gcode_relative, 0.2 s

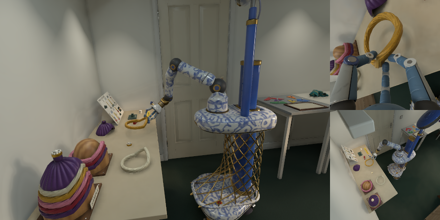R 567 -264 111, 78 20 -60, -58 -15 -80, 23, tips 0 -29 148, 12 9 147, -12 9 147. Base. Camera 518 1127 610, -7 -95 -30, -99 10 -7

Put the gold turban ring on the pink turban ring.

G91 G1 X9.5 Y17.9 Z12.1 A0.1 B-0.1 C-0.9 S8.5
M100 (thumb) 0.0 0.9 -1.2
M100 (index) -1.0 -1.4 -1.2
M100 (middle) 0.0 -1.5 -0.6
